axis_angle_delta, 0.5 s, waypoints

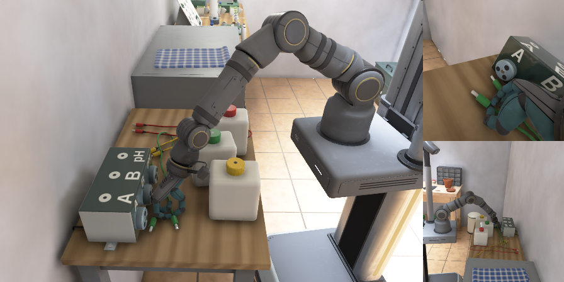R 571 175 -1, -21 21 -95, 97 14 -18, 0, tips 14 29 91, 16 45 92, 5 36 62. Base. Camera 563 714 591, -13 -81 -57, -99 15 1

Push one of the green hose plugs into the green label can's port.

position: -0.1 0.0 1.3; rotation: -0.90 -0.26 0.36 0.7; gripper: 0.1; thumb: 0.2 1.2 -0.7; index: 0.2 -1.1 -0.7; middle: 0.0 0.0 -0.5
base: 0.0 0.0 0.0
